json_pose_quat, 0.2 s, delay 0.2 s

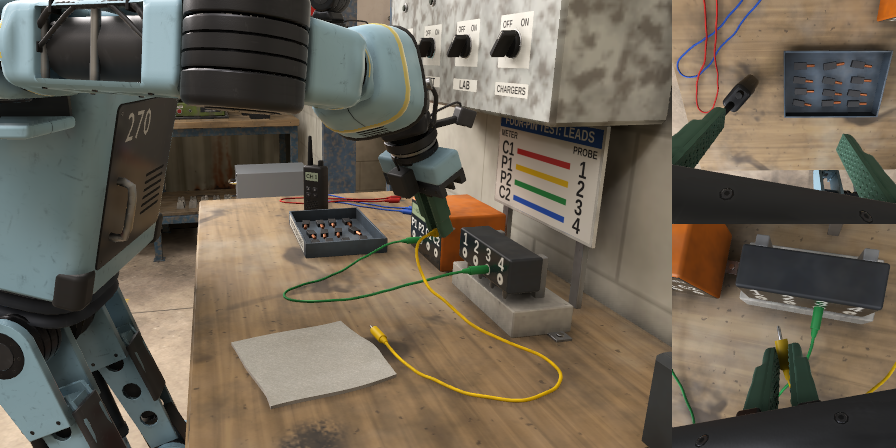R 531 -85 132, 34 25 -91, 60 -80 0, 11. L 358 393 280, 0 0 -100, 0 -100 0, 110. Base. Camera 405 -869 363, -3 96 -28, 100 3 0
{"right": {"position": [0.531, -0.085, 0.132], "rotation": [0.066, -0.927, -0.307, -0.206], "gripper": 0.011}, "left": {"position": [0.358, 0.393, 0.280], "rotation": [0.000, 1.000, 0.001, 0.000], "gripper": 0.110}, "base": [0.000, 0.000, 0.000]}

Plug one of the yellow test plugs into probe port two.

{"right": {"position": [0.543, -0.071, 0.089], "rotation": [0.025, -0.970, -0.119, -0.213], "gripper": 0.001}}
